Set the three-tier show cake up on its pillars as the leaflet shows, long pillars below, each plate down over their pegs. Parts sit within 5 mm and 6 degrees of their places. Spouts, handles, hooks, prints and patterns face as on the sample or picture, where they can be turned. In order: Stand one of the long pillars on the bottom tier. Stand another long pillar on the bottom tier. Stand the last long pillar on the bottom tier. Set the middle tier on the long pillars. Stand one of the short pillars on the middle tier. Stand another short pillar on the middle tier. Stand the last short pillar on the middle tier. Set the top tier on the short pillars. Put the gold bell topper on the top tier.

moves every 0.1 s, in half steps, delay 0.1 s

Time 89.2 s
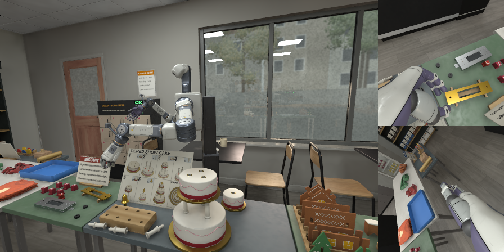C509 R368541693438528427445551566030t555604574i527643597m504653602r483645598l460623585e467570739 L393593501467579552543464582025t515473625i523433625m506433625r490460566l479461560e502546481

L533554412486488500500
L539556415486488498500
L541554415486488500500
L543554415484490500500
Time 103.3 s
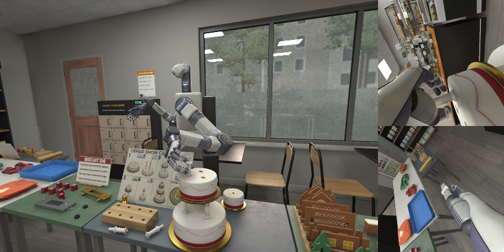C509 R368541693438528427445551566030t555604574i527643597m504653602r483645598l460623585e467570739 L500577443573547450556500583029t515476624i523432626m506432626r490460563l479461558e549575522

Lr500500502
L498498502r500500502l500500501
L491494507
L480488513
L468480522
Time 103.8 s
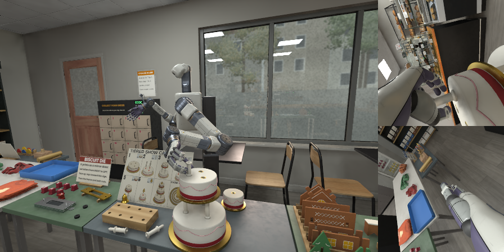C509 R368541693438528427445551566030t555604574i527643597m504653602r483645598l460623585e467570739 L499576444573547450556500583029t515476624i523432626m506432626r490460566l478461560e548575521

L464476525
L467478521
L476486515
L487492508
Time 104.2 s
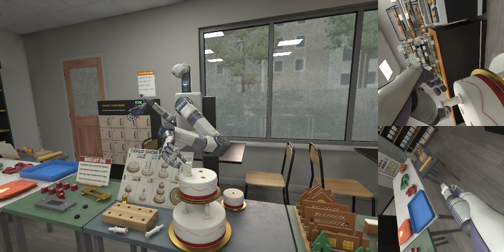C509 R367541693438528427445551566030t555604574i527643597m504653602r483645598l460623585e467570739 L492572448573547450556500583029t515476624i523432626m506432626r490460566l478461560e543575516

hold
hold
hold
L498502498e503494496
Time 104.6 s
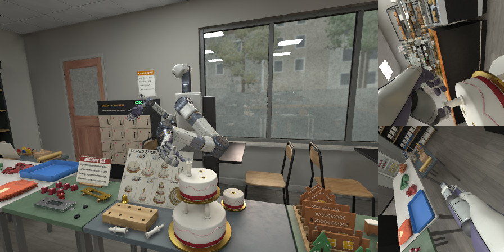C509 R368541693438528427445551566030t555604574i527643597m504653602r483645598l460623585e467570739 L491571449573547450556500583029t515476624i523432626m506432626r490460566l478461560e543575516

L487510492501502504500e501492492
L468526483504508511500e496490487
L443544475507512521500e493488481
L422564470512516530500e490482472
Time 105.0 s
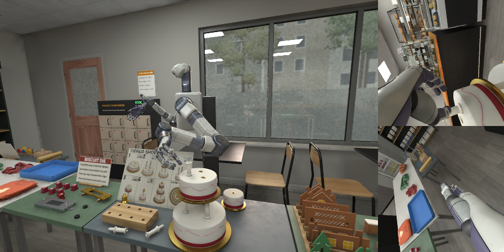C509 R368541693438528427445551566030t555604574i527643597m504653602r483645598l460623585e467570739 L484577446566554448560503580029t515476624i523432626m506432626r490460566l478461560e542573513

L405582470520516539500e487478466
L394596476527514549500e484474461
L391604486534508556500e480470459
L394606494542500561500e478466456
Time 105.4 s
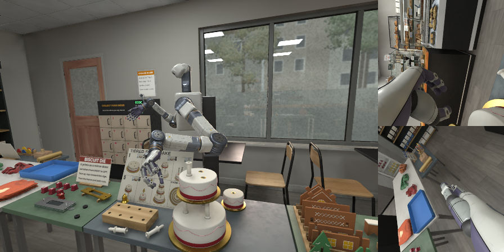C509 R368541693438528427445551566030t555604574i527643597m504653602r483645598l460623585e467570739 L462597442540581456565509575029t515476624i523432626m506432626r490460566l478461560e538568504

L403604502547492564500e476462456
L412594505549482564500e474462460
L425580503550472560500e471462461
L438562497548466556500e471462463
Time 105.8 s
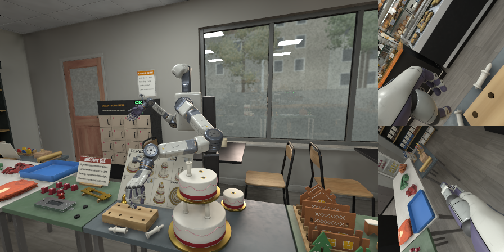C509 R368541693438528427445551566030t555604574i527643597m504653602r483645598l460623585e467570739 L441618443502600491551506586029t515476624i523432626m506432626r490460566l478461560e532560495

L453546491545464551500e474468470
L464532485540462544500e478470474
L475520480531466535500e479476481
L483510481521474525500e484482485
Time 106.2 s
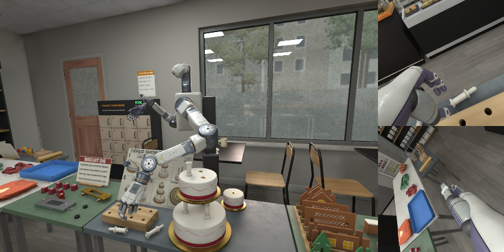C509 R368541693438528427445551566030t555604574i527643597m504653602r483645598l460623585e467570739 L432625442470594516527492596029t515476624i523432626m506432626r490460566l478461560e526553489

L488504486513482518500e489488490
L495502493507492509500
hold
hold
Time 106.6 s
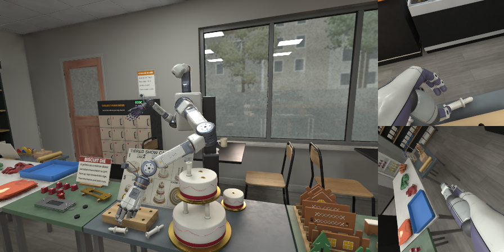C509 R368541693438528427445551566030t555604574i527643597m504653602r483645598l460623585e467570739 L430626440461590519520488597029t515476624i523432626m506432626r490460566l478461560e525552488

hold
L500518502
L499538504
L493554503
L485558504
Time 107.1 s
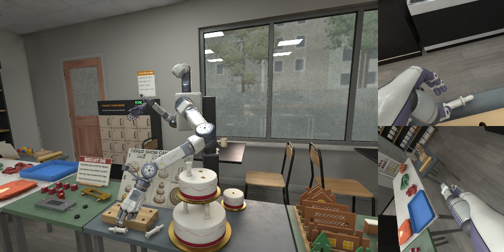C509 R368541693438528427445551566030t555604574i527643597m504653602r483645598l460623585e467570739 L430631440461590519520488597029t515476624i523432626m506432626r490460566l478461560e523555489

L483552504
L483540504e475522504
L488530502
L490520502
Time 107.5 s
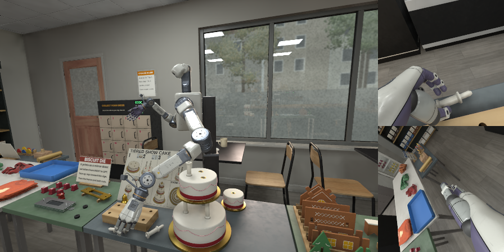C509 R367541693438528427445551566030t555604574i527643597m504653602r483645598l460623585e467570739 L426641441461590519520488597029t515476624i523432626m506432626r490460566l478461560e517561490

L496512501
L498504500
hold
Lt500494500i500507500m500506500
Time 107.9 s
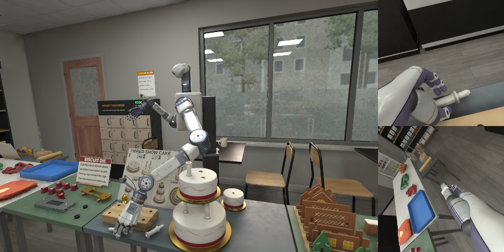C509 R368541693438528427445551566030t555604574i527643597m504653602r483645598l460623585e467570739 L425643441461590519520488597029t515476624i523432626m506432626r490460566l478461560e516562490

hold
Lt500495500i500507500m500506500
Lt500495500i500507499m500501499
Lt500496500i500507499
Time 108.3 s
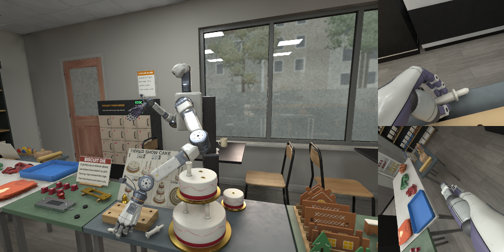C509 R368541693438528427445551566030t555604574i527643597m504653602r483645598l460623585e467570739 L425643441461590519520488597018t515470625i523439626m506436626r490460566l478461560e516562490

L500500502t500499499i500502499m500503498
Lt501493498i499503499m500506499r500500499l500500499
Lt502488496i499506498m500509497r500500497l501500497
Lt502486496i499508498m499510497
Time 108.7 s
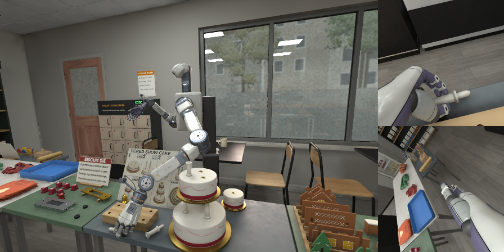C509 R368541693438528427445551566030t555604574i527643597m504653602r483645598l460623585e467570739 L425643441461590519520488597015t514468624i524441626m506436626r490460565l478461559e516562490

Li498509496m499510496r500500497l501499497
Lt502490497i498510496r500500497l501499497
Lt503490497
Li498509497r500500497l500500498
